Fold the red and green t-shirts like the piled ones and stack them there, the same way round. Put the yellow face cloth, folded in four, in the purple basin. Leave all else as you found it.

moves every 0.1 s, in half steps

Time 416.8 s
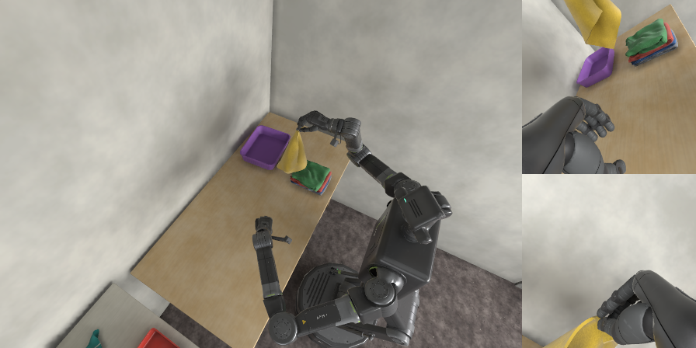C553 R553710475444577532434436538000t516540625i523553626m504553626r487547622l472549609e633755473 L515792390501599514492514401041t515481624i521425625m504426625r488425622l472423609e526754284

hold
hold
hold
hold
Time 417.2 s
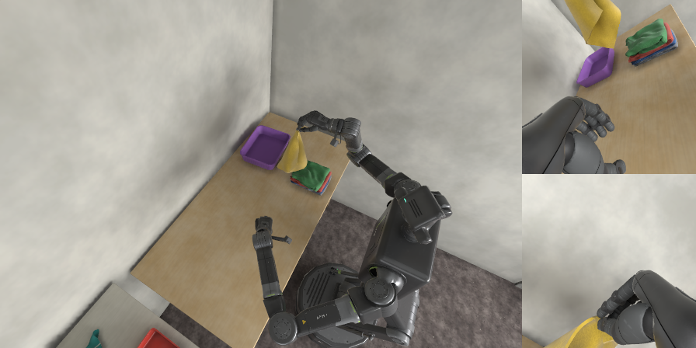C553 R553710475444577532434436538000t516540625i523553626m504553626r487547622l472549609e633755473 L515792390501599514492514401041t515481624i521425625m504426625r488425622l472423609e526754284

hold
hold
hold
hold
hold
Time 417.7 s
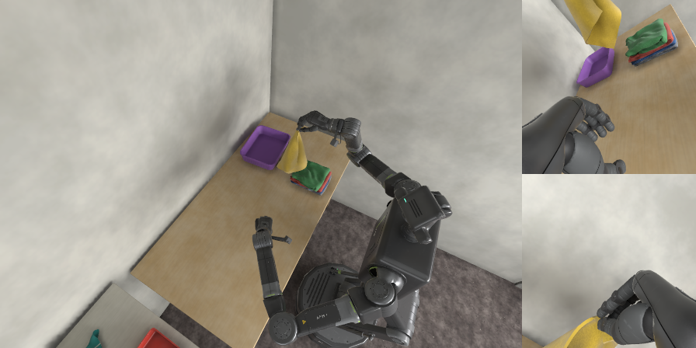C553 R553710475444577532434436538000t516540625i523553626m504553626r487547622l472549609e633755473 L515792390501599514492514401041t515481624i521425625m504426625r488425622l472423609e526754284

R494500486500504500500 L494498490506488498500t500502500i500498500m500498500r500498500l500498500
R486502474500508500500 L486498484514474498500t500505500i500496500m500495500r500495500l500495500
R480504468500510500500 L484498480516468496500
R480506468500510500500 L486498482516470496500
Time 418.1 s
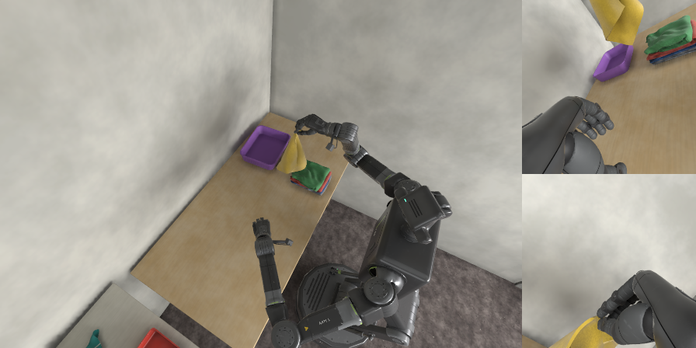C553 R550711470446577535436436542000t515540625i523553626m504553626r487547622l472549609e628754471 L512792387500597523510523403049t515485624i521422625m504421625r488421622l472418609e528755278

R482508470500510500500 L490500484516470496500
R482510472500510500500 L492500488516470496500
R482512474500510500500 L494498490516470498500
R482512472500510500500 L496498490516470498500
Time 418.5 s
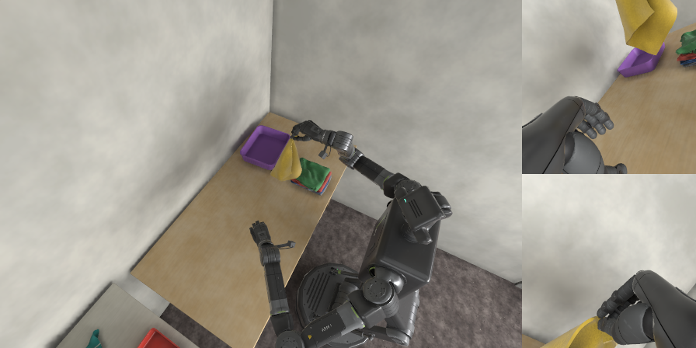C553 R546714465449577539439436547000t515540625i523553626m504553626r487547622l472549609e622754468 L510793385496594534532533411050t515486624i521421625m504421625r488420622l472418609e532758271

R482512472500510500500 L500500492516470496500
R482514472500510500500 L500500494516468496500
R482514476500510500500 L502498496516470496500
R486512478500508500500 L504498498516470494500
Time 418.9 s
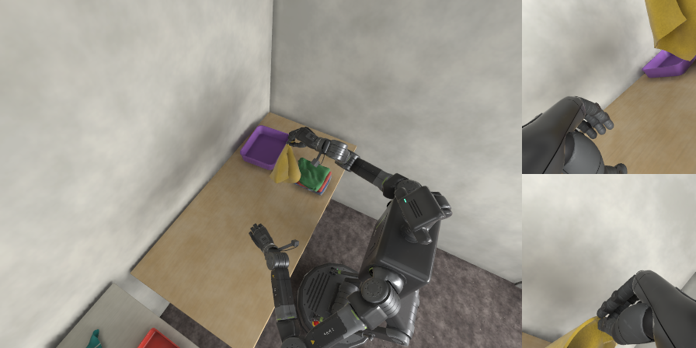C553 R541717459452577542443436551000t515540625i523553626m504553627r487547622l472549609e616754465 L510792385491590544552542425050t515486624i521421625m504421625r488420622l472418609e537765268

R488510482500506500500 L504500498516470490500
R490508484500506500500 L504500500514472488500
R492508486500506500500 L504500500514472486500
R492508486500506500500 L506502500514472486500
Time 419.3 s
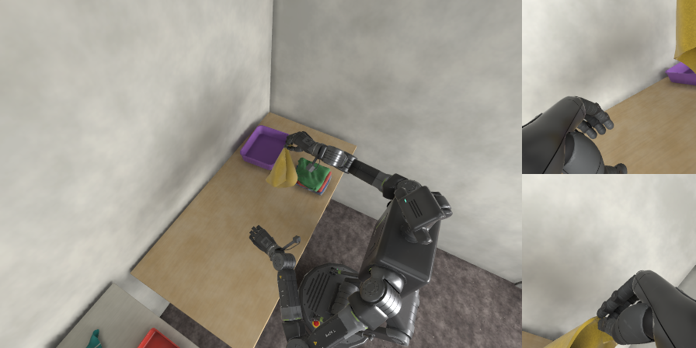C553 R538720456454577544445436554000t515540625i523553626m504553627r487547622l472549609e612754462 L510793385490585551571543443050t515486624i521421625m504421625r488420622l472418609e542774268

R490510484500506500500 L508504500514472486500e522538512
R490510484500506500500 L508502502514472486500
R490510484500506500500 L508502502514472488500
R492510484498506500500 L510502502514472488500
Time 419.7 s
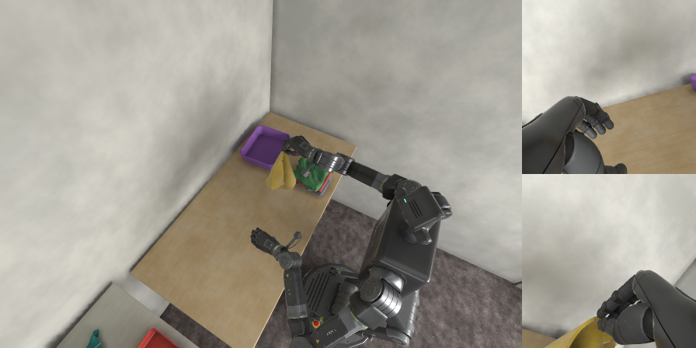C553 R536722453456577546447436556000t515540625i523552626m504553627r487547622l472549609e609755459 L511794385487581558585540464050t515486624i521421625m504421625r488420622l472418609e547783271

R490512484498504500500 L510504502514472486500
R490512484500504500500 L510504502514470486500
R490514486500506498500 L512504502514470486500
R490514484500506500500 L512504504514472488500
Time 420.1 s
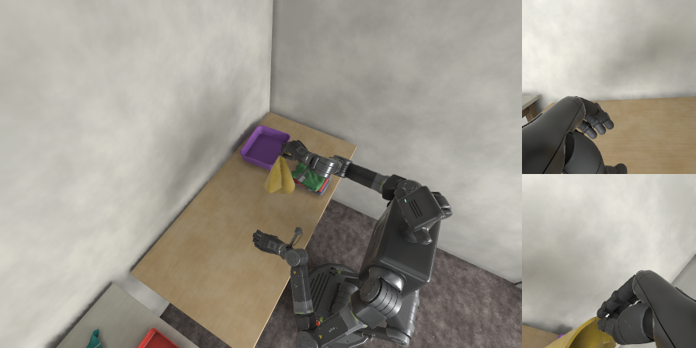C553 R533726450459578547449437559000t515540625i523552626m504553627r487547622l472549609e606756456 L513794386482576563594532488050t515486624i521421625m504421625r488420622l472418609e554792277

R492512486500506500500 L512504504514472488500
R492514486500506500500 L512504504514472486500e528532536
R492512486498506500500 L512504504514472486500e528528536
R492514486498506500500 L512504504514472486500e532528540
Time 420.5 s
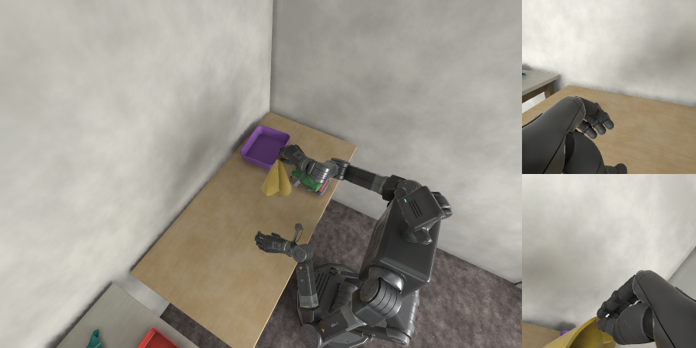C553 R531729447461578549452438562000t515540625i523552626m504553627r487547622l472549609e603757453 L515796387476571566597522511050t515486624i521421625m504421625r488420622l472418609e561799285

R492514488500506500500 L514504504514472486500e534528542
R492514490500506500500 L512504504514472488500
R494514490500504498500 L512506506514472488500
R494514490500504498500 L512506506514472486500
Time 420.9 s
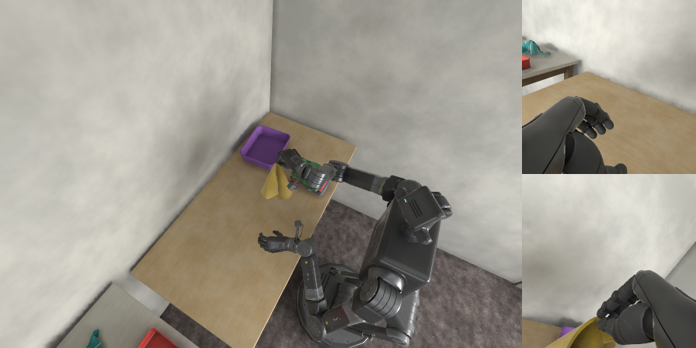C553 R529733445464578550454438563000t515540625i523552626m504553627r487547622l472549609e601758451 L517797388469567568594510533050t515486624i521421625m504421625r488420622l472418609e569805294

R496514490500506500500 L512504506514472486500
R496516492498508500500 L514504506516474488500
R494524490498508500500e494504490 L518508508522484500500e534514510
R490534486498508498500 L522514512526494512500e538512480
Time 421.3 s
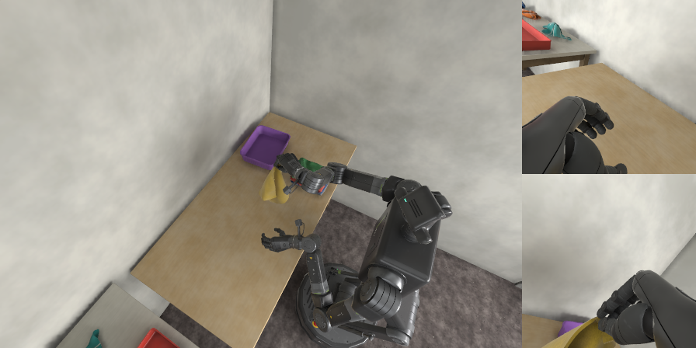C553 R527738443467579551457439566000t515540625i523552626m504553627r487547622l472549609e599759448 L519798390462558572588500547050t515486624i521421625m504421625r488420622l472418609e576809301

R490540486498510498500 L526518516530498516500e544512470
R490542486496510498500e492528472 L528516518532500516500e546510476
R492544488496510498500e494534468 L530518522530500518500e544510482
R494546492498510498500e496534468 L532518526530500518500
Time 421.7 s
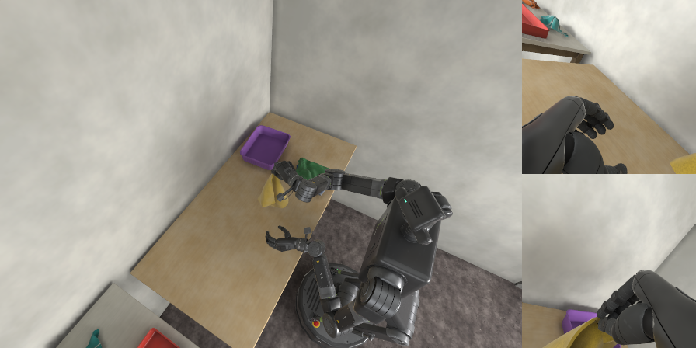C553 R525748440472581551461441571000t515540625i523552626m504553627r487547622l472549609e598764443 L525802394455536582588501548050t515486624i521421625m504421625r488420622l472418609e586811296

R496544494498510500500e500532472 L532518528532500518500
R496542496498510500500e500528476 L532518526530502516500
R498526498498506500500 L522512516518502510500
hold
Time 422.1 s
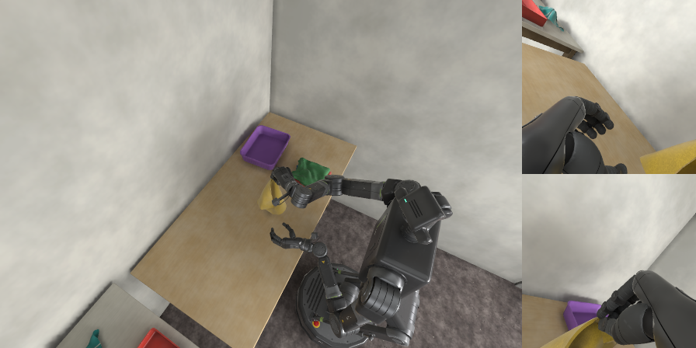C553 R524755440475582552465442574000t514540625i523552626m504553627r487547622l472549609e598770438 L530804399454517587588501547050t515486624i521421625m504421625r488420622l472418609e593812295

hold
hold
hold
hold
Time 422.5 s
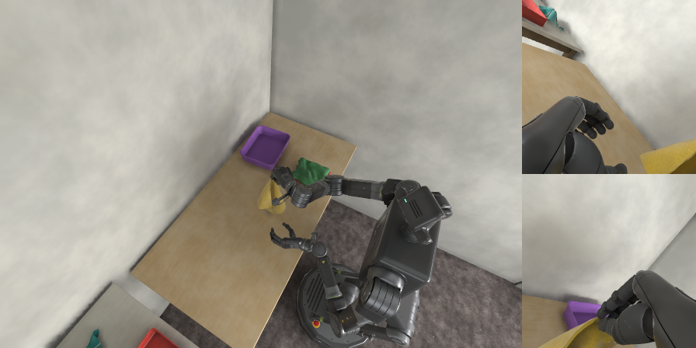C553 R524755440475582552465443574000t514540625i523552626m504553627r487547622l472549609e598770438 L530804399454517587588500547050t515486624i521421625m504421625r488420622l472418609e593812295

R504498500
hold
hold
hold
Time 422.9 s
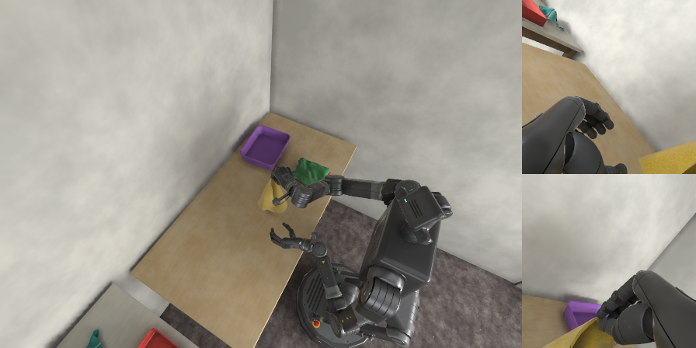C553 R524755440475582552465442574000t514540625i523552626m504553627r487547622l472549609e598770438 L530804399454517587588500547050t515486624i521421625m504421625r488420622l472418609e593812295

hold
hold
hold
hold
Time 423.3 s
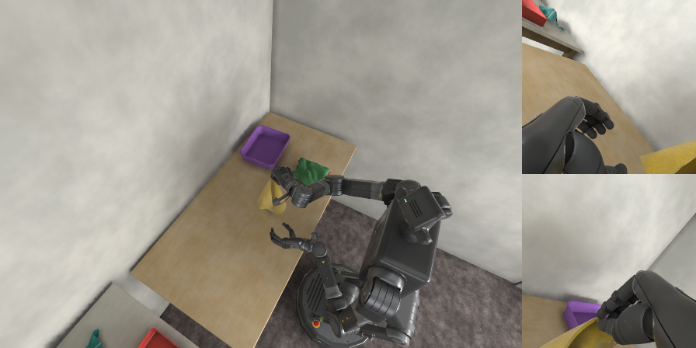C553 R524755440475582552465443574000t514540625i523552626m504553627r487547622l472549609e598770438 L530804399454517587588500547050t515486624i521421625m504421625r488420622l472418609e593812295

hold
hold
hold
hold
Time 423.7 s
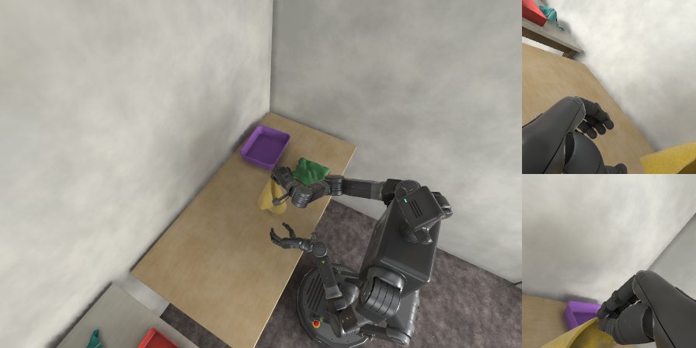C553 R524755440475582552465442574000t514540625i523552626m504553627r487547622l472549609e598770438 L530804399454517587588500547050t515486624i521421625m504421625r488420622l472418609e593812295

hold
hold
hold
hold
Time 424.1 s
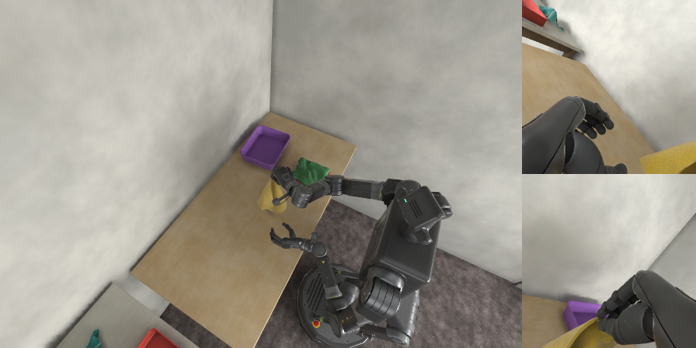C553 R524755440475582552465442574000t514540625i523552626m504553627r487547622l472549609e598770438 L530804399454517587588500547050t515486624i521421625m504421625r488420622l472418609e593812295

hold
hold
hold
hold
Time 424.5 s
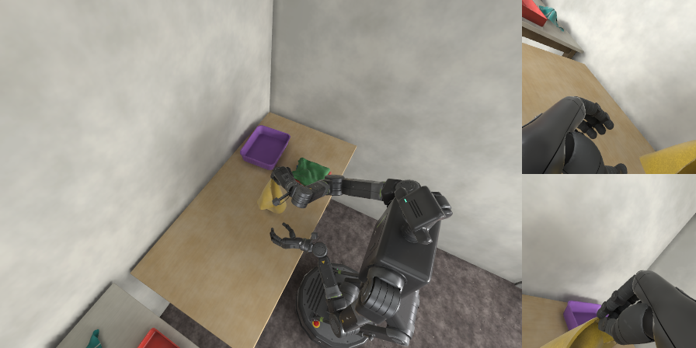C553 R524755440475582552465443574000t514540625i523552626m504553627r487547622l472549609e598770438 L530804399454517587588500547050t515486624i521421625m504421625r488420622l472418609e593812295

hold
hold
hold
hold
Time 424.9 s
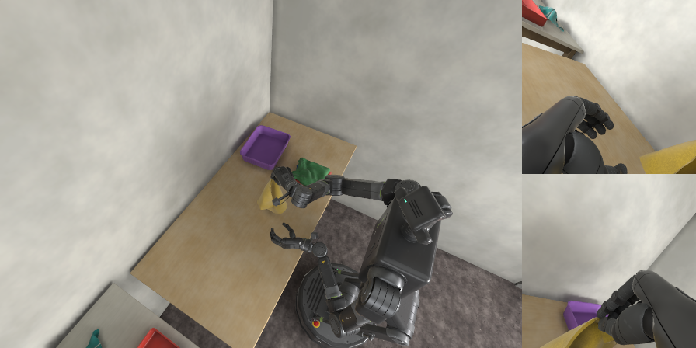C553 R524755440475582552465442574000t514540625i523552626m504553627r487547622l472549609e598770438 L530804399454517587588500547050t515486624i521421625m504421625r488420622l472418609e593812295

hold
hold
hold
hold
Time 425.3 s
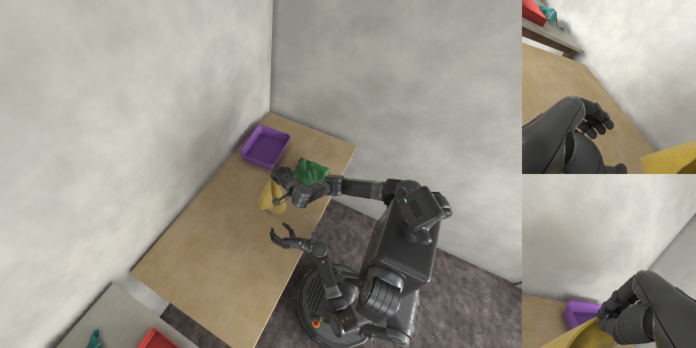C553 R524755440475582552465442574000t514540625i523552626m504553627r487547622l472549609e598770438 L530804399454517587588500547050t515486624i521421625m504421625r488420622l472418609e593812295

hold
hold
hold
hold
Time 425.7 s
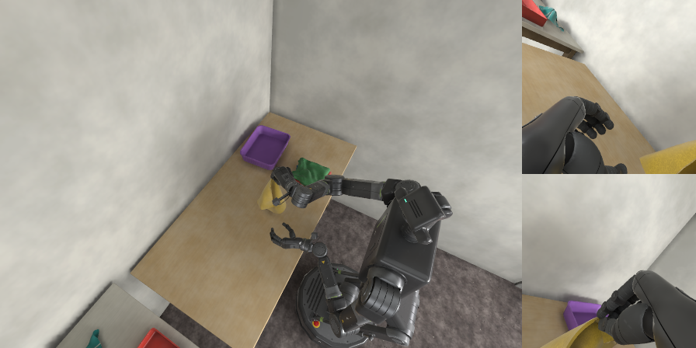C553 R524755440475582552465442574000t514540625i523552626m504553627r487547622l472549609e598770438 L530804399454517587588500547050t515486624i521421625m504421625r488420622l472418609e593812295

hold
hold
hold
hold
hold
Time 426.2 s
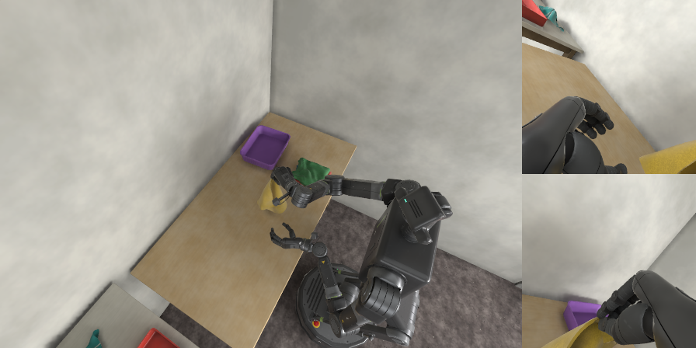C553 R524755440475582552465442574000t514540625i523552626m504553627r487547622l472549609e598770438 L530804399454517587588500547050t515486624i521421625m504421625r488420622l472418609e593812295

hold
hold
hold
hold
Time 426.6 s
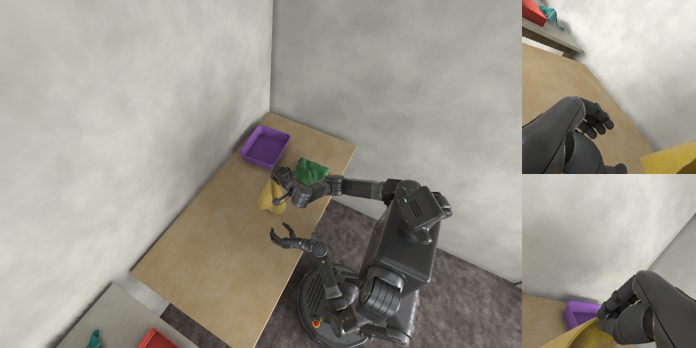C553 R524755440475582552465442574000t514540625i523552626m504553627r487547622l472549609e598770438 L530804399454517587588500547050t515486624i521421625m504421625r488420622l472418609e593812295

hold
hold
hold
hold
hold
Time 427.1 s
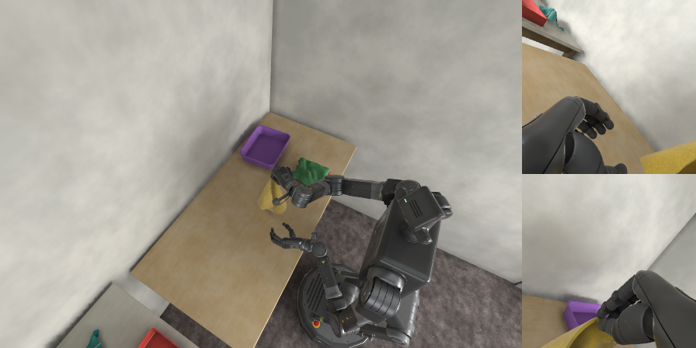C553 R524755440475582552465442574000t514540625i523552626m504553627r487547622l472549609e598770438 L530804399454517587588500547050t515486624i521421625m504421625r488420622l472418609e593812295

hold
hold
hold
hold
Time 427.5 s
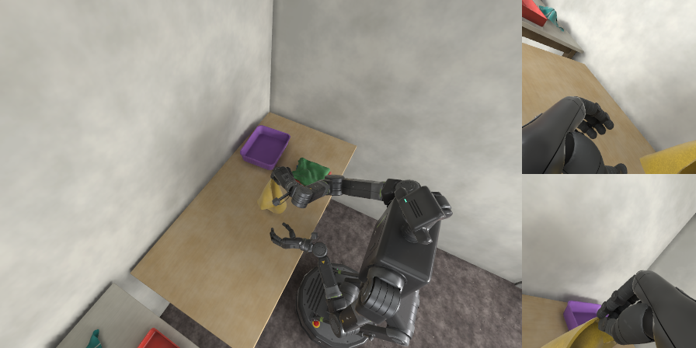C553 R524755440475582552465443574000t514540625i523552626m504553627r487547622l472549609e598770438 L530804399454517587588500547050t515486624i521421625m504421625r488420622l472418609e593812295

hold
hold
hold
hold
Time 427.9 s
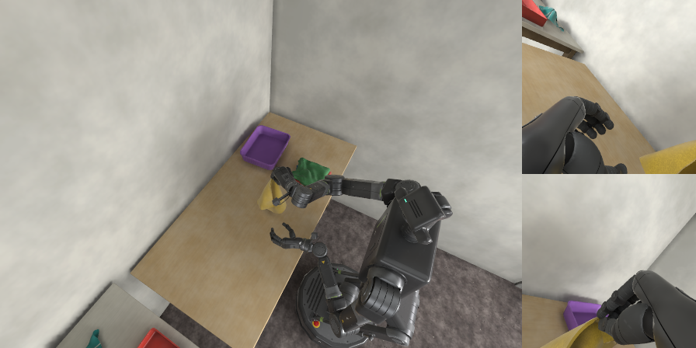C553 R524755440475582552465442574000t514540625i523552626m504553627r487547622l472549609e598770438 L530804399454517587588500547050t515486624i521421625m504421625r488420622l472418609e593812295

hold
hold
hold
hold
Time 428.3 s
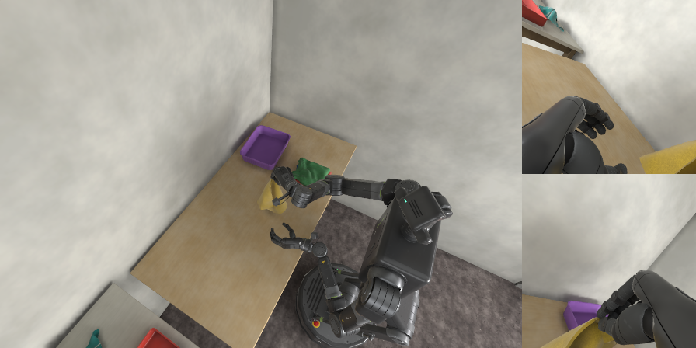C553 R524755440475582552465443574000t514540625i523552626m504553627r487547622l472549609e598770438 L530804399454517587588500547050t515486624i521421625m504421625r488420622l472418609e593812295

hold
hold
hold
hold
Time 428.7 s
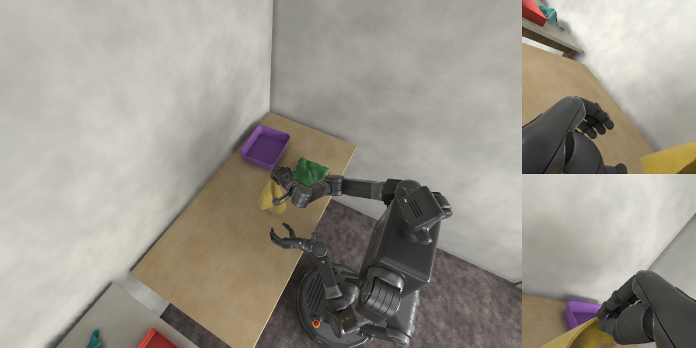C553 R524755440475582552465443574000t514540625i523552626m504553627r487547622l472549609e598770438 L530804399454517587588500547050t515486624i521421625m504421625r488420622l472418609e593812295

hold
hold
hold
hold
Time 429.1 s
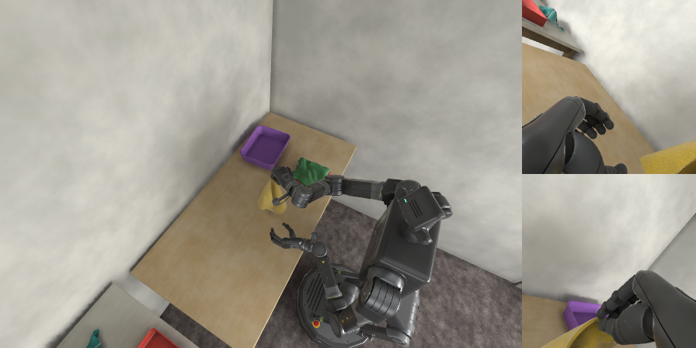C553 R524755440475582552465442574000t514540625i523552626m504553627r487547622l472549609e598770438 L530804399454517587588500547050t515486624i521421625m504421625r488420622l472418609e593812295

hold
hold
hold
hold
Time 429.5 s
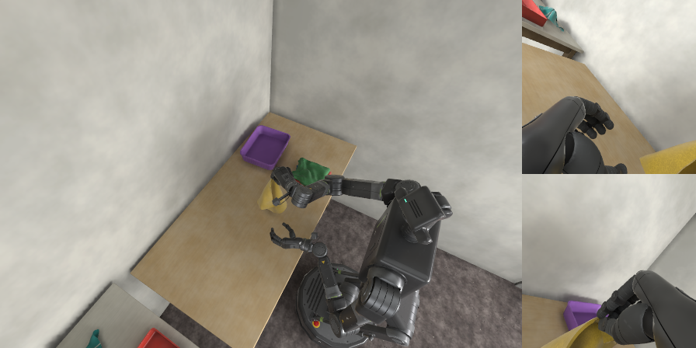C553 R524755440475582552465442574000t514540625i523552626m504553627r487547622l472549609e598770438 L530804399454517587588500547050t515486624i521421625m504421625r488420622l472418609e593812295

hold
hold
hold
hold
hold
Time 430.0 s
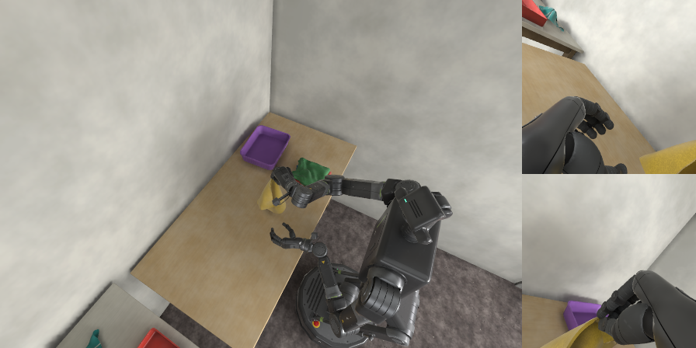C553 R524755440475582552465442574000t514540625i523552626m504553627r487547622l472549609e598770438 L530804399454517587588500547050t515486624i521421625m504421625r488420622l472418609e593812295

hold
hold
hold
hold
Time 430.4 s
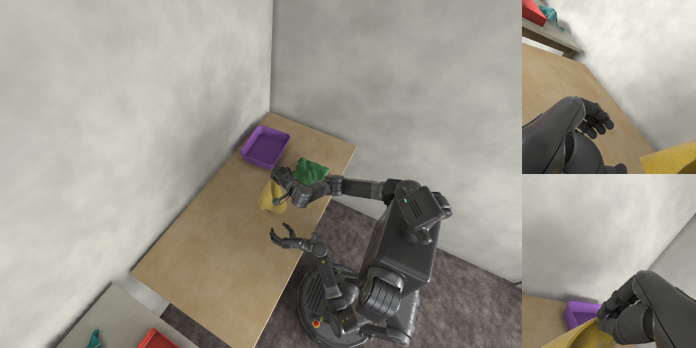C553 R524755440475582552465442574000t514540625i523552626m504553627r487547622l472549609e598770438 L530804399454517587588500547050t515486624i521421625m504421625r488420622l472418609e593812295

hold
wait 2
L504488512500496498500t500497500r500503500l500503500
L504478524498492498500t501493499i500503500m500501500
L504474532496490498500t500497500i500502500m500502500r500502500
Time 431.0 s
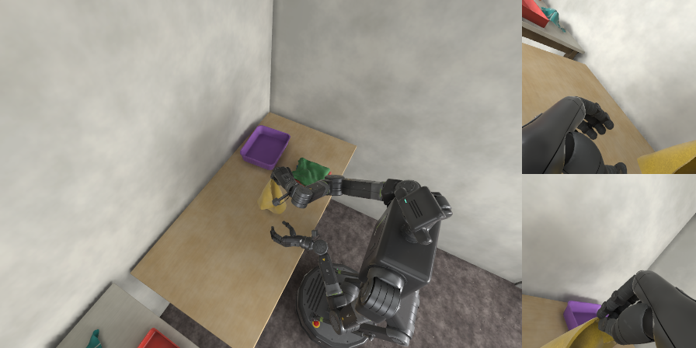C553 R524755440475582552465442574000t514540625i523552626m504553627r487547622l472549609e598770438 L530802401451518585587500550047t515483624i521422625m504421625r488422622l472420609e594813300

L502474532496490498500t500496500m500501500r500501500
L502476532498490498500t500492499i500504500m500503500
L500478530498490498500t500500501i500500501m500500501
L498478530498490498500t500503500m500501500e486492550
